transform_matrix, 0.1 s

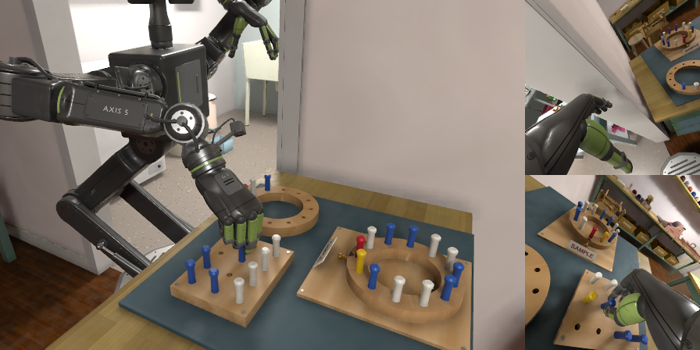R 430 -521 63, -1 0 -100, 91 -42 0, 0, tips 15 36 125, 16 58 126, 7 43 73, -10 40 65, -21 39 59. L 295 -4 309, 0 0 -100, -100 0 0, 96, tips 15 12 123, 21 -106 124, 4 -106 125, -13 -107 122, -28 -104 102. Camera 599 -1012 441, -24 87 -43, 96 26 0
right matrix: 0.424 0.905 -0.005 0.430 0.905 -0.424 -0.001 -0.521 -0.003 -0.004 -1.000 0.063; gripper: 0.000; thumb: 0.015 0.036 0.125; index: 0.016 0.058 0.126; middle: 0.007 0.043 0.073; ring: -0.010 0.040 0.065; little: -0.021 0.039 0.059
left matrix: 0.000 -1.000 -0.002 0.295 -1.000 0.000 0.001 -0.004 -0.001 0.002 -1.000 0.309; gripper: 0.096; thumb: 0.015 0.012 0.123; index: 0.021 -0.106 0.124; middle: 0.004 -0.106 0.125; ring: -0.013 -0.107 0.122; little: -0.028 -0.104 0.102

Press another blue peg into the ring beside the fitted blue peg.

right matrix: 0.424 0.906 -0.005 0.430 0.906 -0.424 0.000 -0.520 -0.002 -0.004 -1.000 0.074; thumb: 0.016 0.044 0.121; index: 0.018 0.050 0.122; middle: 0.007 0.043 0.070; ring: -0.010 0.040 0.062; little: -0.020 0.039 0.056
left matrix: 0.000 -1.000 -0.002 0.295 -1.000 0.000 0.000 -0.004 0.000 0.002 -1.000 0.309
